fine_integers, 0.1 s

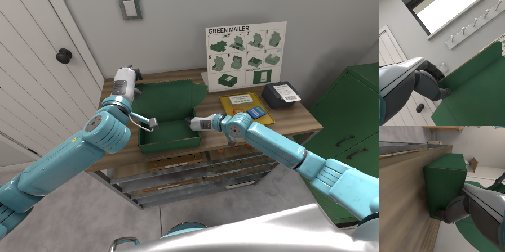R 537 -120 32, 79 5 -61, 1 100 9, 4, tips 17 38 124, 22 56 124, 5 57 125. L 546 63 248, 76 -18 -63, -63 3 -77, 21, tips 15 -28 124, 21 -64 126, 4 -64 126. Base. Camera 124 -14 546, 60 -12 -79, -20 -98 0
53665,-12031,3249,615,22306,945,357,1662,3807,12374,2151,5582,12437,467,5745,12459,54584,6342,24754,-16367,18373,-9628,2111,1516,-2793,12418,2086,-6418,12568,404,-6389,12581,0,0,0

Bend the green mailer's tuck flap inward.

53541,-12215,2198,444,21813,820,0,2002,7047,10688,1968,3662,11517,480,4739,11956,54649,6269,24815,-16351,18380,-9653,1226,1516,-3193,12418,2086,-5818,12468,404,-5789,12481,-14,-2,-1
